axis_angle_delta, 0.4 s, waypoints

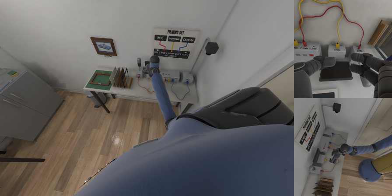R 783 -445 223, 45 -13 -88, 51 85 13, 34, tips 0 -29 159, 15 27 160, -15 28 160. Base. Camera 117 -40 931, 48 -26 -84, -48 -87 0

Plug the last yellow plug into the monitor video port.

done
